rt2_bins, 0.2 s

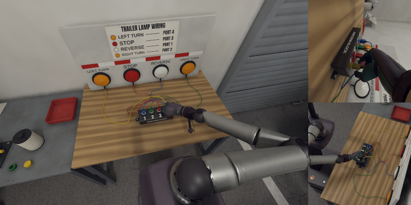R 488 -49 71, 82 2 -57, 5 99 10, 14, tips 15 27 124, 16 69 126, 6 44 64, -10 41 58, -22 41 52. Base. Camera 15 136 759, 60 -13 -79, -21 -98 0

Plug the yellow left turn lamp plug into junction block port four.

0 128 128 128 128 128 128 210 128 129 128 127 126 128 128 130 131 128 128 127 128 129 129 128 128 128
